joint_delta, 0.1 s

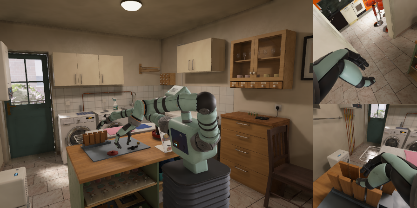R joints 79 100 -100 48 134 -27 58, 496 -801 1035, 67 11 -74, 17 -99 1, 15, tips 13 26 104, 17 53 105, 3 53 105. L joints 150 67 -120 109 126 -64 95, 496 121 1170, -7 -27 -96, -98 -15 11, 30, tips 12 -18 104, 18 -60 105, 3 -61 105. Torso joints 222. Base. Camera 718 984 1474, -42 -90 -12, -91 42 -1

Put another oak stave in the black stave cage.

R475492500502509525495507t500496500i500504500m500504500 L499499500499500500499501t500499500i500500500
